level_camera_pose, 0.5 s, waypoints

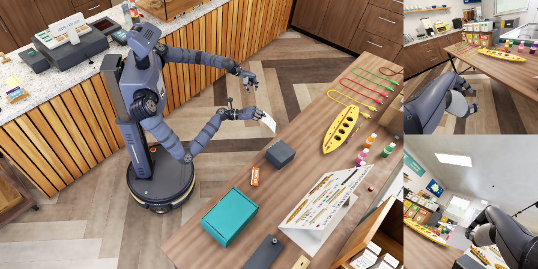R 311 1150 1036, 88 46 -9, 44 -88 -20, 0, tips 15 42 123, 17 52 125, 7 45 63, -10 42 56, -22 42 51. L 281 1167 1267, 28 88 -40, -92 12 -38, 14, tips 15 -26 124, 15 -67 126, 7 -44 74, -10 -40 66, -21 -39 60. Base. Camera 1349, -1 78 62, 100 2 0
R578788509588546491544412480000t500500500i500500500m500500500r500500500l500500500 L570792567528588460408512462014t500500500i500500500m500500500r500500500l500500500 B500500500

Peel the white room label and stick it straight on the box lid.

R570786522586545524548412493000t501509497i503487495r500500501l501500500 L570792567528588461408512462014m499500500
